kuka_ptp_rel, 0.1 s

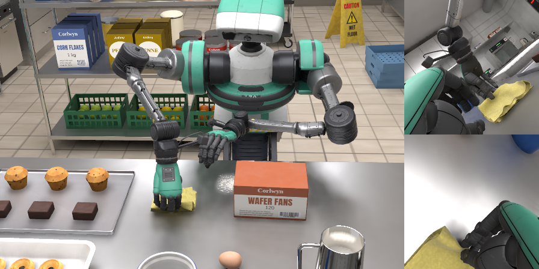R joints -51 143 47 83 107 -52 28, 605 -212 35, -26 -6 -96, 95 16 -27, 0, tips 14 37 125, 21 51 126, 4 49 125, -13 47 121, -28 49 109. L joints 84 17 -105 127 -23 -87 92, 413 -140 62, 72 -31 -62, -52 34 -78, 20, tips 15 -29 124, 21 -64 125, 4 -65 126, -13 -64 122, -27 -67 109. Torso joints 219. Camera 1702 -12 872, -87 -9 -48, -8 100 -4

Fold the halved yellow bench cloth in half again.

R: SET_thumb({thumb_x -0.3, thumb_y -8.3, thumb_z 1.9})
R: SET_index({index_x 0.3, index_y 8.0, index_z 1.5})
R: SET_middle({middle_x -0.1, middle_y 6.9, middle_z 0.7})
R: SET_ring({ring_x 0.0, ring_y 5.5, ring_z 0.5})
R: SET_little({little_x -0.5, little_y 5.5, little_z 0.5})
